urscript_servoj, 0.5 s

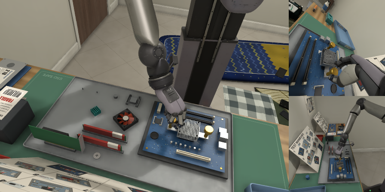R joints 130 53 5 109 15 -4 -97, 457 -240 871, 0 0 -100, 79 61 0, 17, tips 13 25 104, 21 54 105, 5 55 105, -8 34 49. Torso joints 816. Base. Camera 832 -347 1361, -69 4 -73, 0 100 6
servoj([2.2732, 0.9178, 0.0947, 1.9053, 0.2701, -0.0638, -1.6915])
rq_move(202)
set_thumb([0.013, 0.025, 0.104])
set_index([0.021, 0.054, 0.105])
set_middle([0.005, 0.055, 0.105])
set_ring([-0.008, 0.034, 0.049])
set_torso([0.816])
set_base([0.000, 0.000, 0.0000])

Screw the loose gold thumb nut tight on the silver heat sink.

servoj([2.0413, 0.8975, 0.4844, 2.1067, 0.7124, 1.0587, -0.9896])
rq_move(249)
set_thumb([0.016, 0.050, 0.094])
set_index([0.018, 0.043, 0.101])
set_middle([0.004, 0.044, 0.100])
set_ring([-0.008, 0.035, 0.048])
set_base([0.000, 0.000, 0.0001])
